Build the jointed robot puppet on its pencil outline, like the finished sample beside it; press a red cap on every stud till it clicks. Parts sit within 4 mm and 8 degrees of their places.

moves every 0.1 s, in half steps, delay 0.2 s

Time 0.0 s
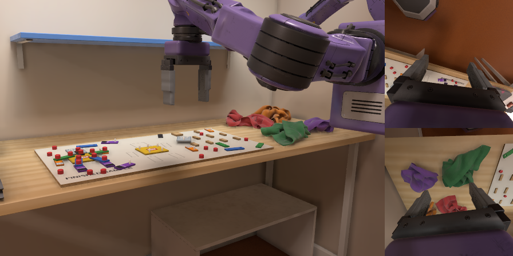C511 R615515619500600500426500432094e638435542 L494522442500600500426500433094e529496372

hold
R491506489500490500500 L502504508500512500500
R480516472500472500470 L504510520500532500476
R460532444500446500500 L510518538500562500500
R444546419500422500500 L512526555500590500500
R429556400500404500500 L515530569500610500500
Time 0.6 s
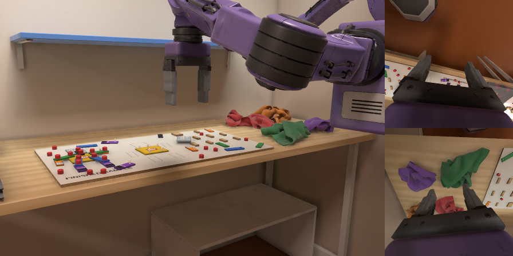C511 R613517616500600500432500426064e638435541 L494523444500600500420500440071e529495372

R424558391500394500500 L516532575500622500500
R420558389500392500500 L517532577500624500500
R421556386498392501500e495494475 L518532579502624499500
R421554386498392501500 L518532579502624499500
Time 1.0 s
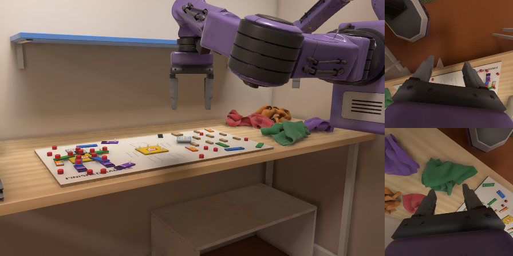C511 R602526600500600501480501402064e638433535 L496528455500600500400500498070e523495377

R420550384498390501500 L518530579502624499500
R419546385500390500500 L518530579501626502500
R418544383500392500500 L518528579501624502500
R418540383498392501500 L518526579501624502500
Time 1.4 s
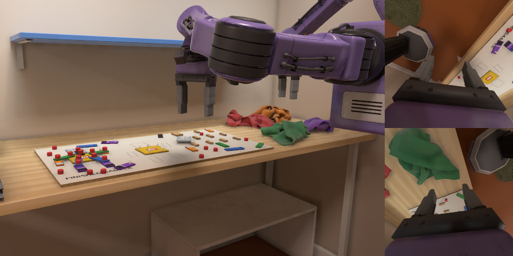C511 R589535581500600500541500409064e637432532 L499533468501600500423501564070e515494386

R418538381498392501500 L518526582502624499500e463504570
R421532386498396501500e468516499 L518524582502626499500e467506573
R425526393498404501500e464518497 L518524582502626499500
R437518411498420501500 L519522581502624499500
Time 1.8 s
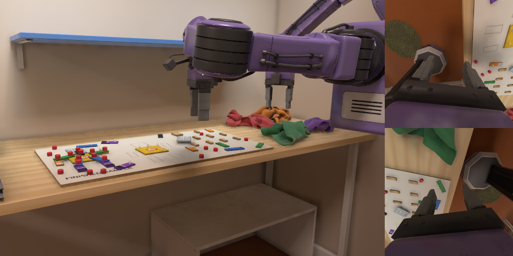C511 R575541562501600500587500450064e634434531 L502538482500600500484500599070e509494397

R452510433498440501500 L519520581500624500500
R471504459498464501500 L520518582501624502500
R487502480498482501500 L518516583501624502500
L518514579503620501500
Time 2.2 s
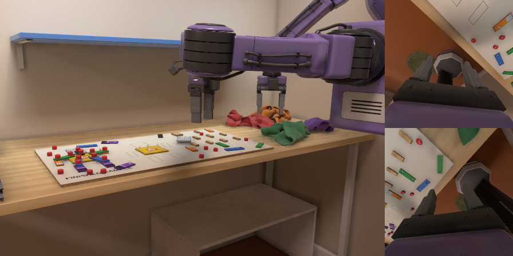C511 R565544547501600500600499493064e628436531 L505542495501600499553500585070e504494410

L515512574502612499500
L513508561502594499500
L510504547500570500500e498500547
L506502528500544500500e499504528
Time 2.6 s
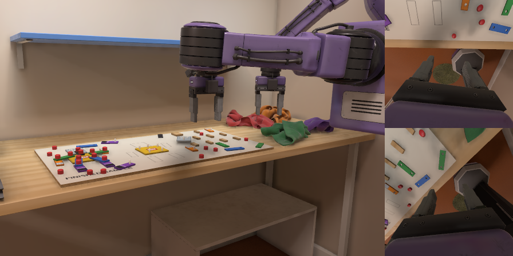C511 R564545546500600500600500498064e628437531 L508544508500600500594500533070e502492423

L505500513e500506512
Le500500504
hold
hold
